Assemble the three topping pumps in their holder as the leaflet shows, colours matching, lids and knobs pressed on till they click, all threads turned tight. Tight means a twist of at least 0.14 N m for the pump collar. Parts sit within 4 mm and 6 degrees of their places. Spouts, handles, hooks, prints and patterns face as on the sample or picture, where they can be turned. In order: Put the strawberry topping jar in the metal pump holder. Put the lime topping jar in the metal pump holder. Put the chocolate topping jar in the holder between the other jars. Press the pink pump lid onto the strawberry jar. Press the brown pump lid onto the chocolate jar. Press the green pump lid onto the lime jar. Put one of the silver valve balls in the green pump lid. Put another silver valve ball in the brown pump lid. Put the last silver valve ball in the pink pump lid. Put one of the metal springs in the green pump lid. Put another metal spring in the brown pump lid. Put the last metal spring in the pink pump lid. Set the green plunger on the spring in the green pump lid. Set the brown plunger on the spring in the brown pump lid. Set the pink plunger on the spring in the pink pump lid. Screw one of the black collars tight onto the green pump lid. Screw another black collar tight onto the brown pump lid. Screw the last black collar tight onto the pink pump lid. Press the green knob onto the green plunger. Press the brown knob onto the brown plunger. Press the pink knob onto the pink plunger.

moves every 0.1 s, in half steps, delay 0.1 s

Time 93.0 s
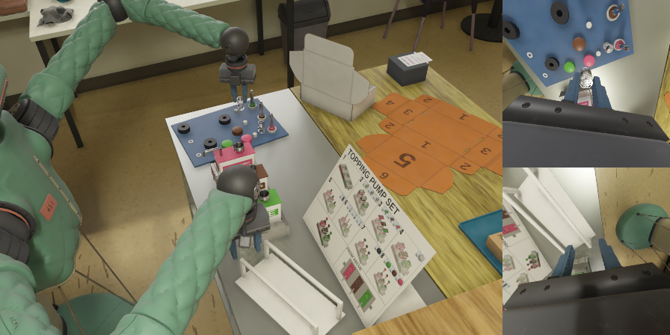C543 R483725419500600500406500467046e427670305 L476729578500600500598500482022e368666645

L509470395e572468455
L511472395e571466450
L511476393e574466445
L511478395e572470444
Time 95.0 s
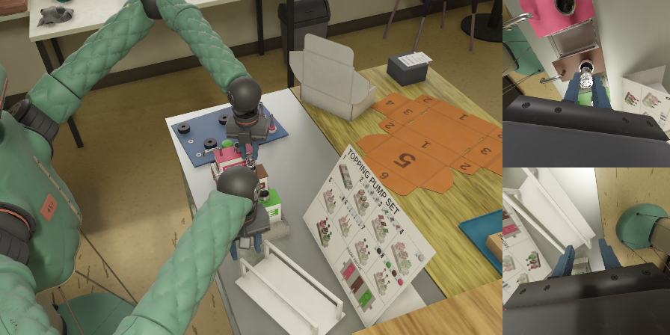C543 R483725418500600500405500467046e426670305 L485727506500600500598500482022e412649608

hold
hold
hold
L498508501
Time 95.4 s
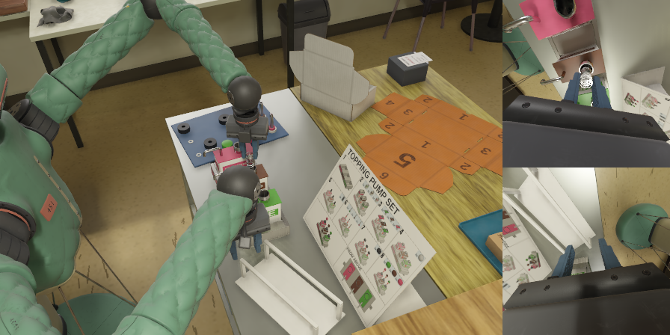C543 R483725418500600500406500467046e427670305 L485727506500600500598500482022e412649608

L498518501
L498526501
L498530501
L498532501
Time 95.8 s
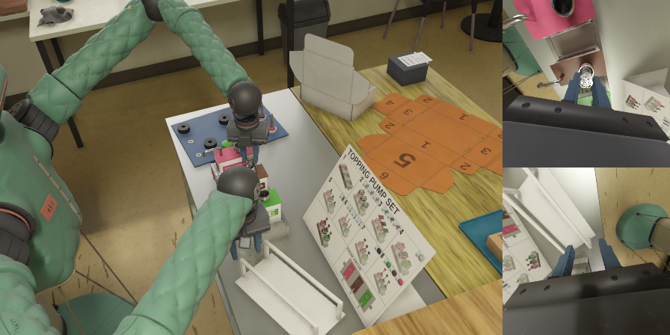C543 R483725418500600500405500467046e427670305 L485732506500600500598500482022e413651608

L498528501
L498518501
hold
hold
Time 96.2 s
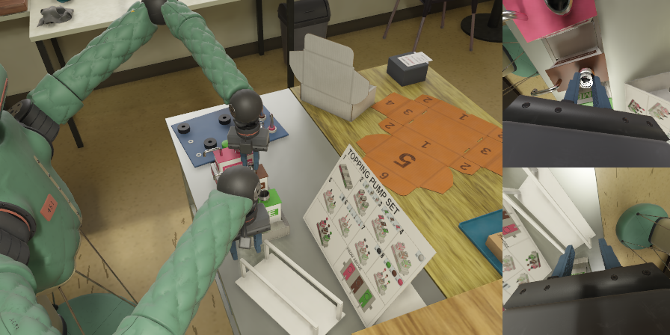C543 R483725418500600500406500467046e427670305 L485738506500600500598500482022e414654609

hold
hold
L498496501500500500510
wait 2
L498498501
L498496506e505502495
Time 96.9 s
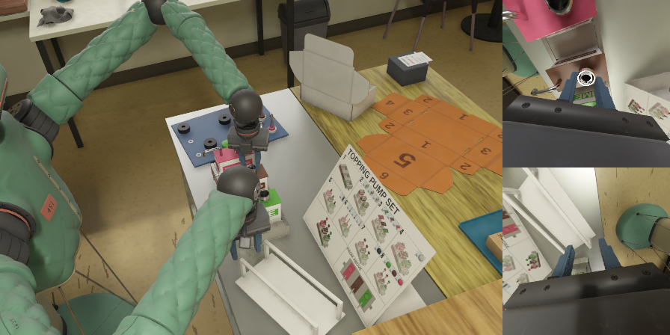C543 R483725418500600500405500467046e427670305 L485737506500600500598500482032e414654609

L499480520498502499500e492498508
L502462542498506499506
L502456571500508500500
L504462594502510501500
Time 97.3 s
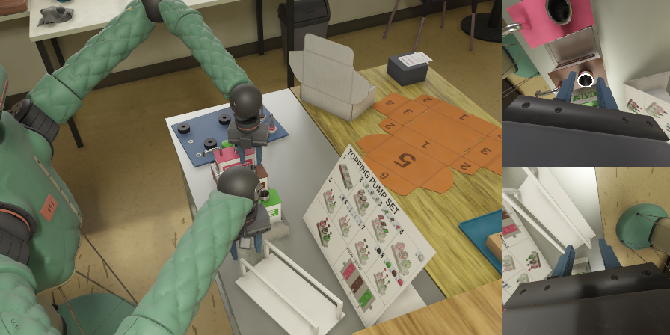C543 R483725418500600500406500467046e427670306 L485734510500600499598499480038e411653611

L506474603500510500500e456516549
L507486607500510500500e457520547
L507496607500512500500e459526545
L509504610502512501500e462532544
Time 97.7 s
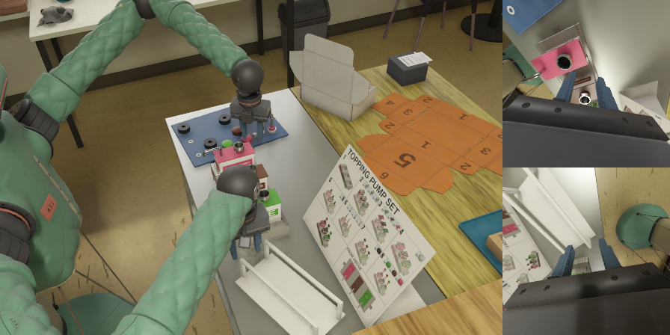C543 R483725419500600500405500467046e426670305 L487728532500600499596499473038e400655623

L507512607502512501500e465534540
L507518607500512500500e466534537
L507522607501510498500e469534533
L506526605501510498500e472534530
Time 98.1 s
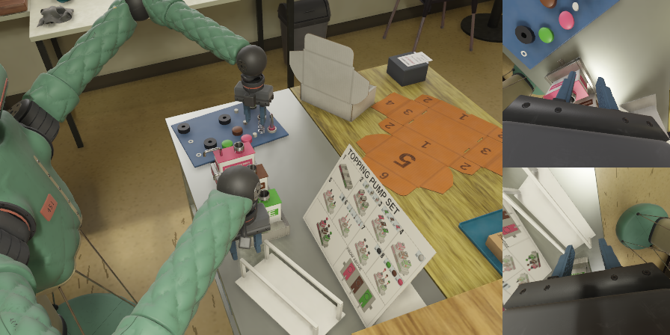C543 R483725418500600500405500467046e426670305 L489731555500600499593500464038e389662633

L506534603502510501500
L506540597502510501500
L507550591500510500500
L506558580500508500500e492536514
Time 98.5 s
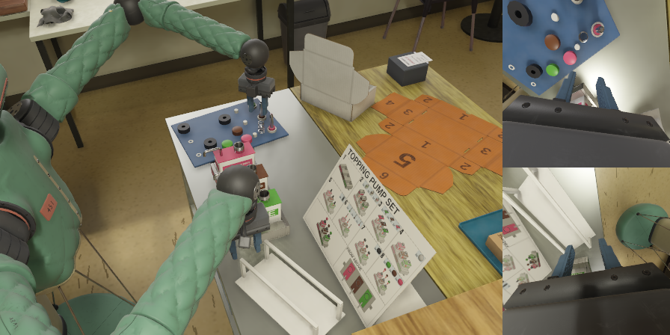C543 R483725419500600500405500467046e426670305 L491738577500600500590500457038e381669640

L502554554502506499500e500524506
L501544529e508522502
L499524510e513514497
L498504501500500500500
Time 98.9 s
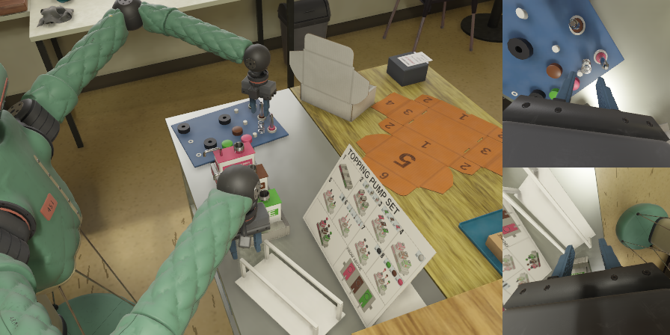C543 R483725419500600500405500467046e426670305 L492751589500600500588500453038e378675643

hold
L499496498
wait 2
L499496498
L499496496
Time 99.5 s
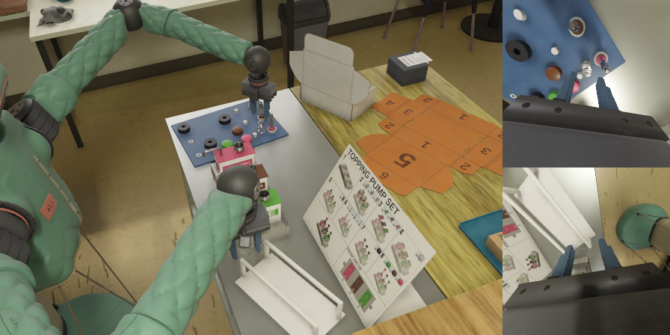C543 R483725419500600500406500467046e427670305 L492751589500600500588500453038e378675644

hold
hold
hold
L498522499
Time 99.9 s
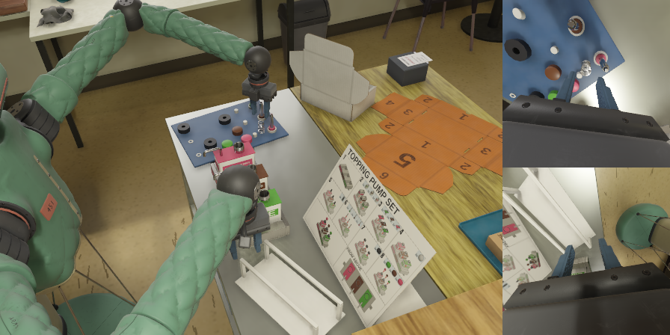C543 R483725419500600500406500467046e426670305 L492751589500600500588500453038e379675643

L498546499
L498552499
L498540499e518516494
L496522499e516508494
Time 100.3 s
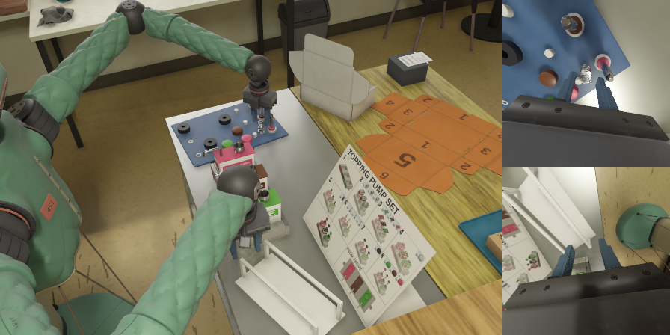C543 R483725419500600500405500467046e426670305 L492760589500600500588500453038e380679644

Le514502493
L498496499
L498498499500500500483
hold
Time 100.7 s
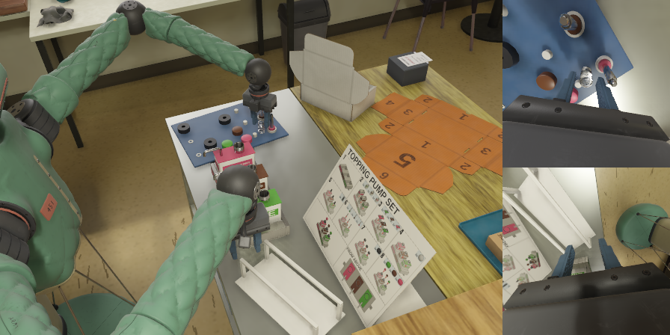C543 R483725419500600500406500467046e426670305 L492762589500600500588500453038e380679643

hold
L498496499
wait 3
L497472495
L495444486
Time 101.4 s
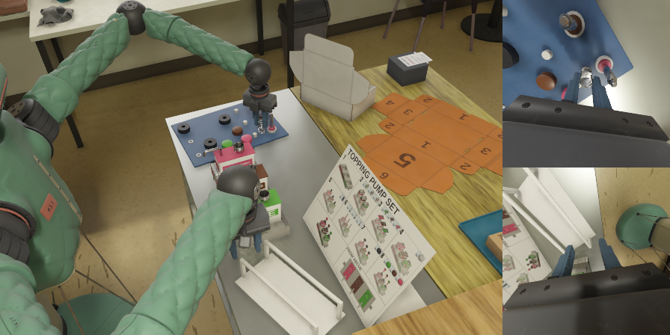C543 R483725419500600500405500467046e426670305 L492763589500600500588500453023e380679644

L490422468e507470489
L482414452e510464486
L479414437e515466483
L477422428e522470481
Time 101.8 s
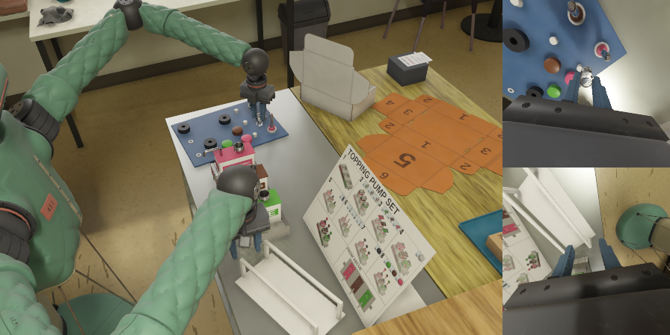C543 R483725419500600500405500467046e426670305 L490748583500600500588500453023e379673643

L475430421e524468477
L474434417e527464474
L473442414e530468473
L470444409e535468470
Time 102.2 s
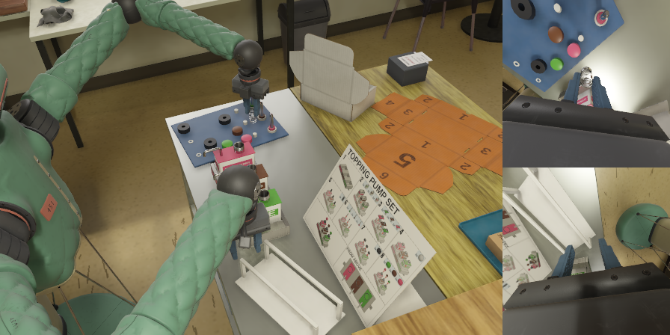C543 R483725419500600500405500467046e426670305 L485733567500600500588500453023e381666639

L468454409e537472468
L469460403e540470465
L469480405e543474462
L471496412e544482464
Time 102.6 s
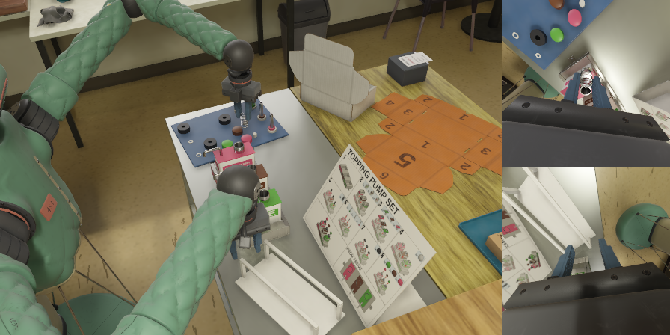C543 R483725419500600500405500467046e427670305 L479724547500600500588500453023e387658633

L481516439e538498475
L489526470e529508485
L494522490
hold
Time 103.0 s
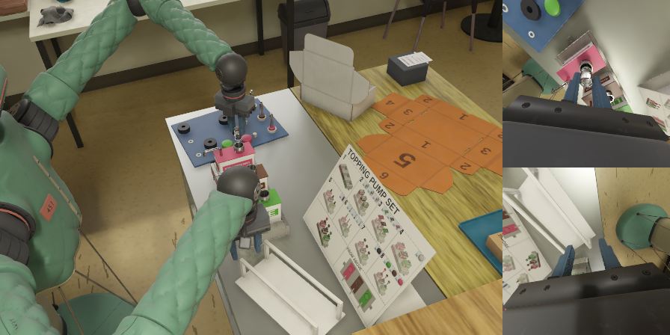C543 R483725418500600500406500467046e427670305 L475726533500600500588500453023e393656628

hold
hold
hold
hold
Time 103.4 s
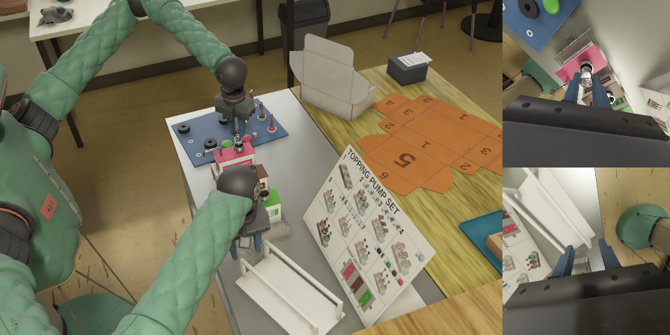C543 R483725418500600500405500467046e426670305 L475727533500600500588500453023e393656628

L497498503
hold
L497498503
hold
hold
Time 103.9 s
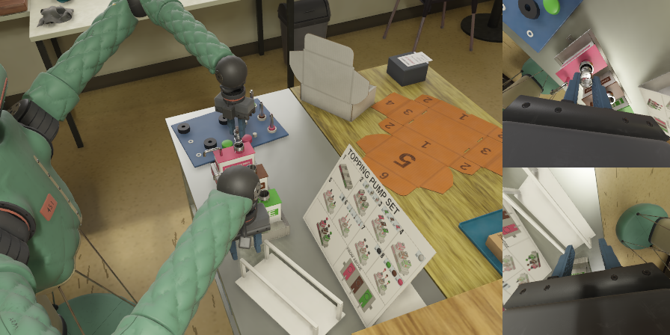C543 R483725418500600500405500467046e426670305 L475727533500600500588500453023e393656629

hold
L496508501
L496518501
L496526501
L498528501
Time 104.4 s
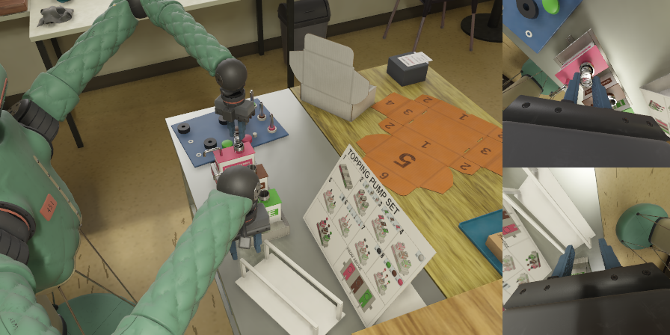C543 R483725418500600500405500467046e427670305 L475730533500600500588500453023e393657629

L498532501
L498532501
L498518501
L498504501
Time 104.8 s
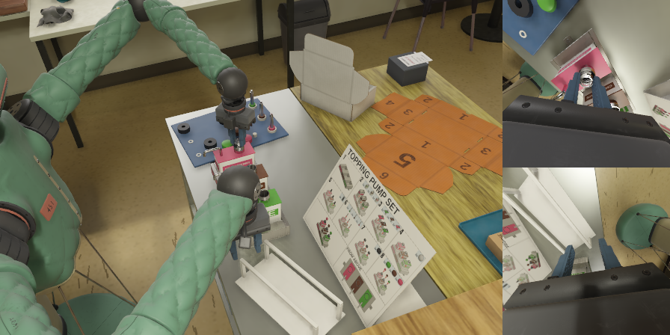C543 R483725419500600500405500467046e427670305 L474737533500600500588500453023e395660629

hold
hold
L498496501500500500510
hold
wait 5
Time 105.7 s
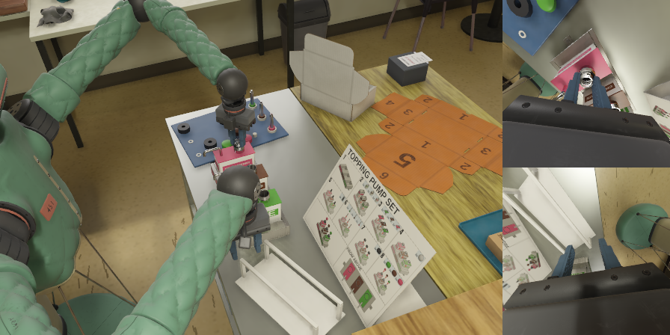C543 R483725418500600500405500467046e426670305 L474737533500600500588500453023e395661629

hold
L497496503
L499482520e493496502
L502464542
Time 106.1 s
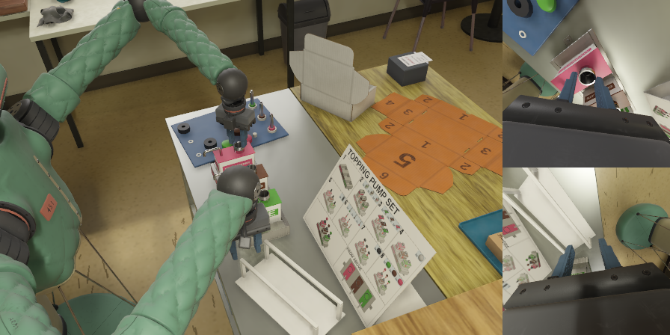C543 R483725418500600500406500467046e427670305 L474737533500600500588500453033e395661629

L505456569
L505460592
L508472605e452516535
L509480610e455516532
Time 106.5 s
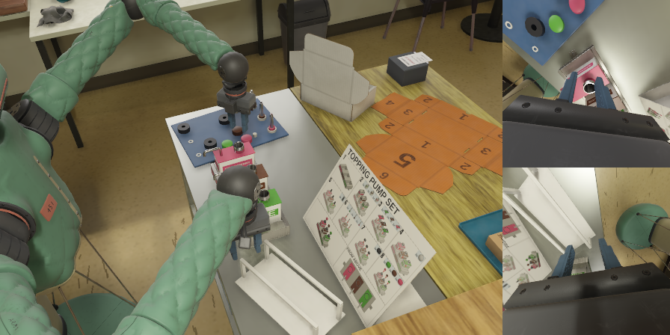C543 R483725418500600500406500467046e426670305 L476730547500600500588500453033e386661635

L509488610e457522530
L507494607e462526527
L509500608e465524524
L507502607e470524521
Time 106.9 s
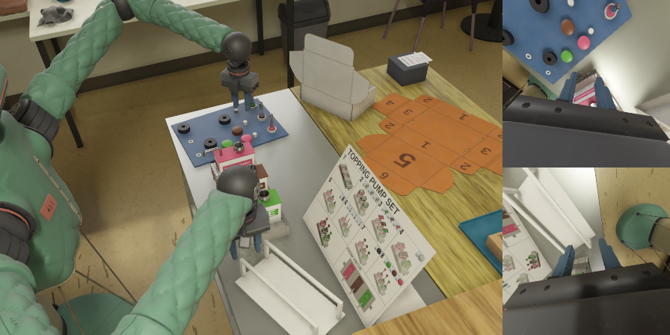C543 R483725419500600500405500467046e426670305 L478727570500600499588500453033e374665643

L507508607e475526518
L509512608e477526517
L510516606e480522513
L508520603
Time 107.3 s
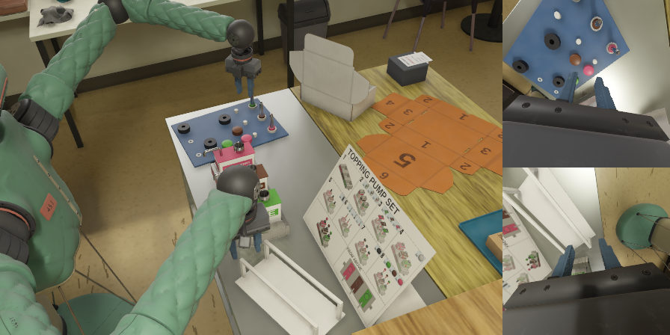C543 R483725419500600500405500467046e427670305 L480729593500600499588500453033e365671648

L508526603
L507532599
L506542595e498524506
L506550582e503518503
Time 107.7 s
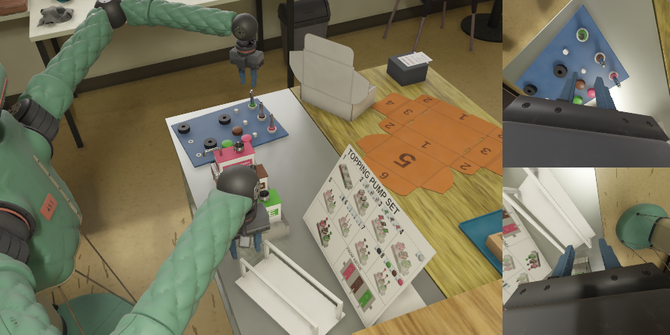C543 R483725419500600500405500467046e427670305 L482736616500600499588500453033e360677651

L504548557e510518501
L503540530e511512499
L499524510
hold
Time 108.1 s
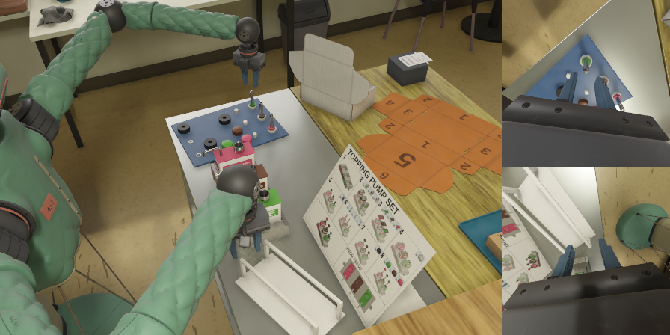C543 R483725419500600500405500467046e426670305 L483746629500600499588500453033e359680652

hold
hold
hold
L499496496
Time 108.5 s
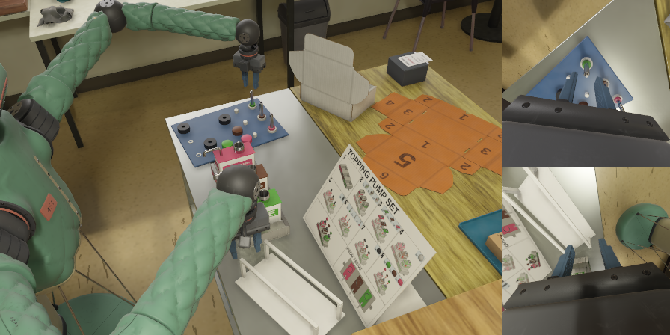C543 R483725419500600500406500467046e427670305 L483747629500600500588500453033e359680652

L500494494
hold
hold
hold
L497524497
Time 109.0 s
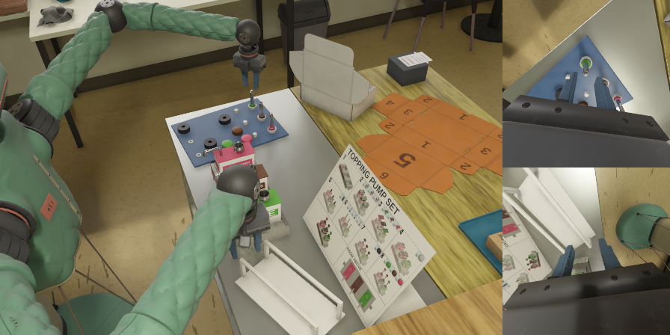C543 R483725419500600500406500467046e427670305 L484747629500600500588500453033e359680652

L497552497
L496558499
L498548499
L499524498
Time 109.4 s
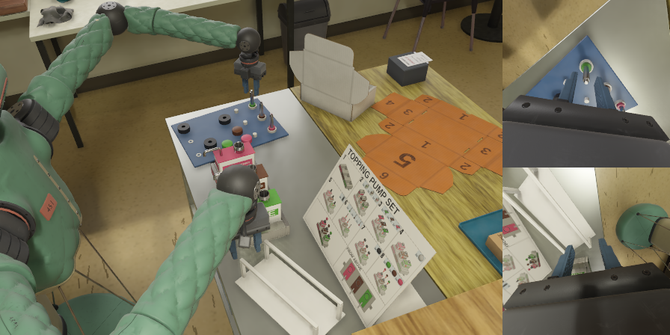C543 R483725419500600500405500467046e427670305 L483756629500600500588500453033e360683652

L499506498
hold
L497496497501500498475
hold
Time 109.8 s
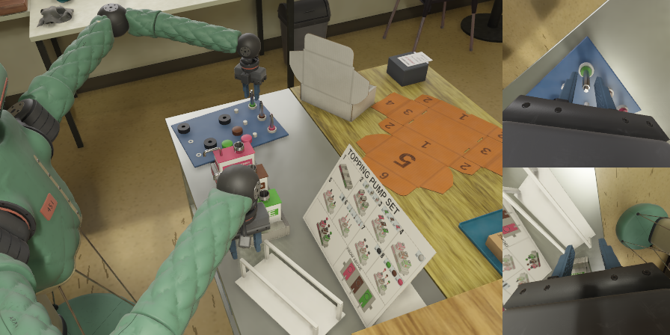C543 R483725419500600500406500467046e426670305 L483760629500600500588500453033e360685653

hold
hold
hold
hold
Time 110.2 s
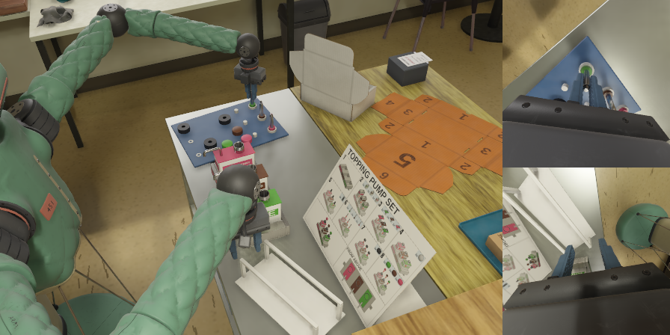C543 R483725419500600500405500467046e427670305 L483760629500600500588500453012e360685653

L499494498500500500496
hold
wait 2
R499498487 L499472496e514486493
R502498476 L499444487e517480492
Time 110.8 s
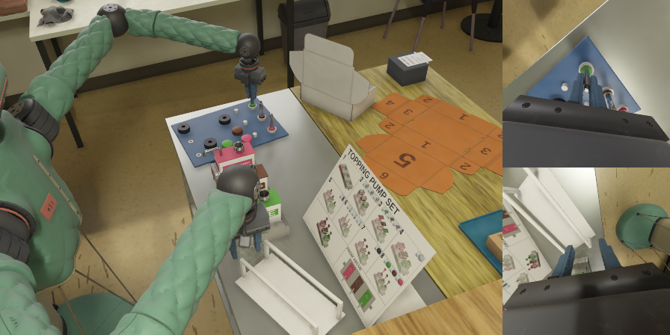C543 R483725419500600500405500467046e427670305 L483760629500600500588500453012e360685653

R501498471 L500424459e521474489
R500498475 L502426430e529468485
R500498485 L504432412
L506442404
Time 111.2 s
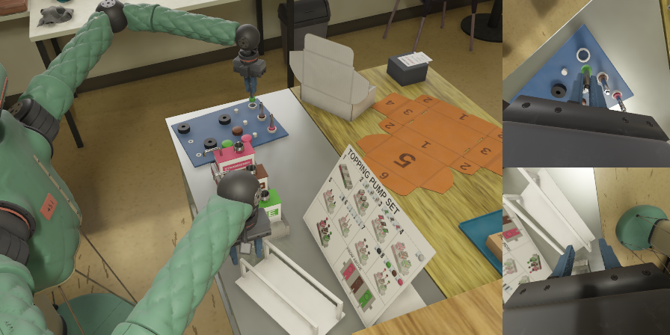C543 R483725414500600500405500467046e424671302 L484747621501600500588499453012e361679651

R500498500 L505450400
L505452394e553466472
L504456396e553464470
L505458394e556470469
